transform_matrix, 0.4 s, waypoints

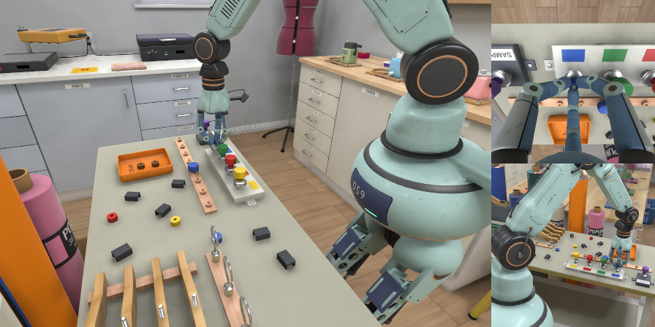R 389 -273 62, 1 0 -100, 40 91 1, 10, tips 0 -12 146, 12 7 146, -11 7 146. Base. Camera 507 478 412, -23 -84 -50, -96 26 1
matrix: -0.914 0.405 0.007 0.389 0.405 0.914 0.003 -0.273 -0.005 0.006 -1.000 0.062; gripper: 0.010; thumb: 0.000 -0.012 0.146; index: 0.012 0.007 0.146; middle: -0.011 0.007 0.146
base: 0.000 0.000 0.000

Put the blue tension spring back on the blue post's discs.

matrix: -0.914 0.405 0.009 0.389 0.405 0.914 0.002 -0.273 -0.007 0.005 -1.000 0.056; gripper: 0.020; thumb: 0.000 -0.018 0.147; index: 0.016 0.009 0.146; middle: -0.015 0.009 0.147
